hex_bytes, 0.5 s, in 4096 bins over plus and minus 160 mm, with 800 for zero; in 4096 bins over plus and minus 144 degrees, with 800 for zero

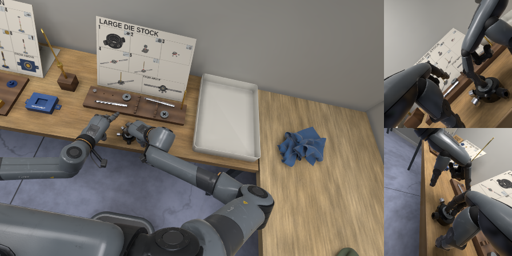R -89 846 381, -9 99 11, -77 -14 62, 60, tips 17 8 124, 27 85 124, 6 85 124, -13 40 67. L -197 812 416, 9 83 55, -30 55 -78, 70, tips 17 13 122, 29 -102 125, 6 -44 75, -13 -40 66. Base. Camera 882, 16 87 47, 98 -18 0

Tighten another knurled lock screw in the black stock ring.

80080080080080080057E80080080080080C80B80080080080080080075E74A7B88056A298345A800800800800800800800800800800800800800800800
